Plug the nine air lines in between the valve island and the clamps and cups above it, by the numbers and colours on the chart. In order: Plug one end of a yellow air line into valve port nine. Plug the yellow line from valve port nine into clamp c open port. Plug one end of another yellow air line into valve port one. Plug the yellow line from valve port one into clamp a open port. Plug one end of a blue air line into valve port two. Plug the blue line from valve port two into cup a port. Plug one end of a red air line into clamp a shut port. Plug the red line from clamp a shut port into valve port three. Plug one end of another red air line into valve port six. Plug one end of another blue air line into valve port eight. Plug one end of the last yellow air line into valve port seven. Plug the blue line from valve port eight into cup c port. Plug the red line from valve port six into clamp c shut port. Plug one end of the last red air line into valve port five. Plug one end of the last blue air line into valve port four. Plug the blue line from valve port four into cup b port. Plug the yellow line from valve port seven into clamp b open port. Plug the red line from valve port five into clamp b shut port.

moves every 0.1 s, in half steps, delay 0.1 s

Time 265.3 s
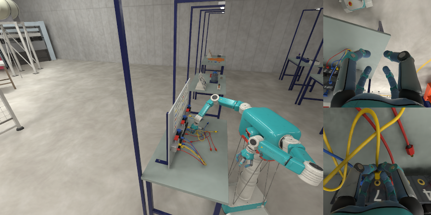C529 R584793622476597509411482457014t500490621i510500621m500517623r484500623e647701651 L642731452480598502565515426044t500528623i529500623m500471623r471500623e695682391

hold
hold
R496496503499500497500
R491496504
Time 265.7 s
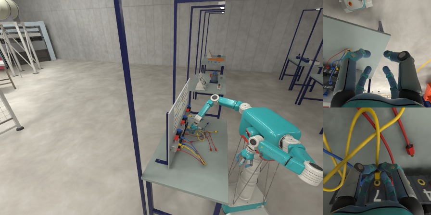C529 R584793622476597509411482457014t500490621i510500621m500517623r484500623e647701651 L642731452480598502565515426044t500528623i529500623m500471623r471500623e695682391

R484496505499502497500
R482498509498502495500
R482498509
R483498507
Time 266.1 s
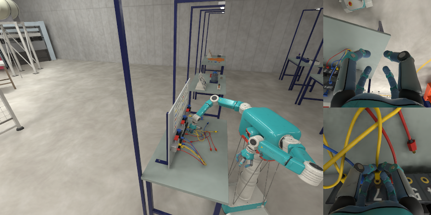C529 R580793623480598508411485458014t500490621i510500621m500517623r484500623e645702649 L642731452480598502565515426044t500528623i529500623m500471623r471500623e695682391

R487496504
R489496503t500520485i470500476m500467476r534500475
Rt500523483i467500472m500464472r537500471
Rt500525480i465500467m500461467r539500466
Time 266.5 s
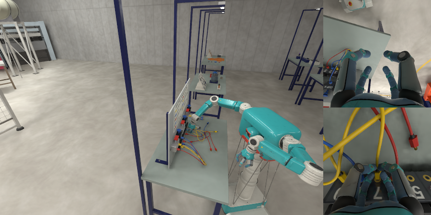C529 R578793624480598508410485458014t500490621i510500621m500517623r484500623e644703648 L643731452480598502565515426044t500528623i529500623m500471623r471500623e695682391

Rt500526479i464500465m500460465r541500464
hold
R495498502
R488498505501500503500
R480498508502500505500
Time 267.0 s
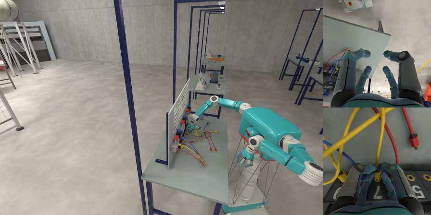C529 R578793624479598508410485458013t500490621i509500621m500517623r484500623e644703648 L643731452480598502565515426044t500528623i529500623m500471623r471500623e695682391

R475496510
R469494511
hold
R478496509
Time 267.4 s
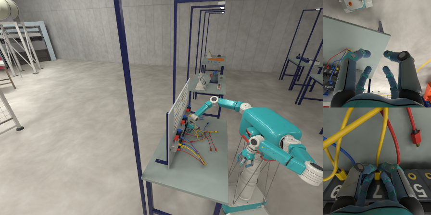C529 R576793625478597508411484457013t500490621i510500621m500517623r484500623e643704646 L643730452480598502565515426044t500528623i529500623m500471623r471500623e695682391

hold
hold
R494496504e500490500
R507496499
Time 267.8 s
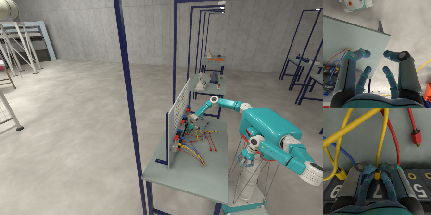C529 R576793625478597509411484457013t500490621i509500621m500517623r484500623e643704646 L643730452480598502565515426044t500528623i529500623m500471623r471500623e695682391

R510496498
Rt500524481i466500469m500462468r539500467
Rt500525480i465500468m500461467r539500466
Rt500526478i464500465m500460464r541500463
